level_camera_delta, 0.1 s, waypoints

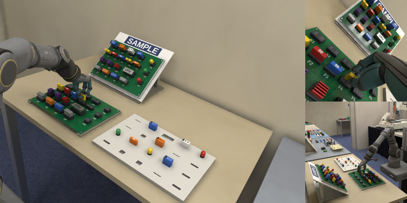R -197 541 862, 1 100 2, 62 -2 79, 4, tips 13 31 104, 20 47 106, 5 48 105. Base. Camera 581, 7 52 85, 99 -14 0

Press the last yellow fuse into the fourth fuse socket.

R499501499502502499496t502519492i498490496m499491496 B500500500
